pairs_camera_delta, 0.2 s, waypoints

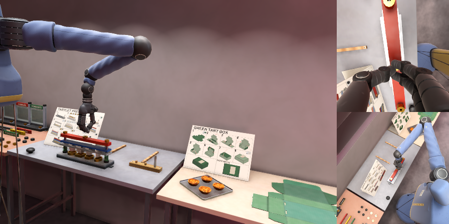R -519 114 1554, -7 98 17, -53 11 -84, 0, tips 0 -4 174, 15 5 176, -15 5 176. Base. Camera 1419, 7 -98 -17

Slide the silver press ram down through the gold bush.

position x=+32 y=-20 z=-11 grip=+19 thumb thumb_x=+0 thumb_y=-19 thumb_z=+3 index index_x=+0 index_y=+15 index_z=+2 middle middle_x=+0 middle_y=+16 middle_z=+2 | base forward=+0 left=+0 turn_left=+0.0
